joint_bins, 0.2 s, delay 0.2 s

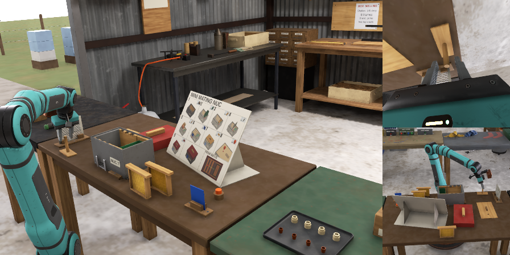R joints -44 -22 122 15 63 -43, 341 338 86, 5 37 -93, -99 14 0, 40. Base. Camera -439 -1208 673, 68 65 -34, 67 -74 -6

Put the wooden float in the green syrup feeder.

128 128 128 128 128 128 94 128 128 128
